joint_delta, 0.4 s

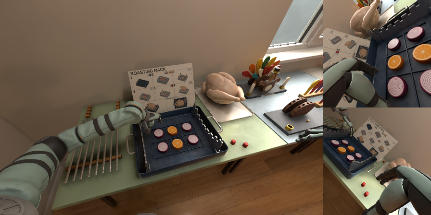R joints 16 68 10 105 124 -93 9, 440 -367 252, -5 19 -98, 77 64 9, 80, tips 12 -7 104, 17 85 105, 3 85 106. L joints 40 50 -39 106 64 -75 47, 521 187 104, 1 2 -100, -91 42 0, 79, tips 13 7 104, 18 -84 106, 4 -86 105. Torso joints 257. Base. Head 16 37. Camera 134 23 629, 70 22 -68, 27 -96 -3

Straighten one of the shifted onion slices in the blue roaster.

R499500501501500500500501t500500500m500500500 L494423480422392505589501t500500500i500498500m500500500 B500500500
